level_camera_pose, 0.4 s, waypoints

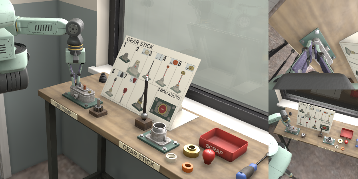R -231 626 1503, 0 100 0, 99 0 16, 6. Base. Camera 700, 2 40 92, 100 -5 0
R442656626500600500599500516006 B500500500

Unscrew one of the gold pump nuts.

R442656626500600500574500567021
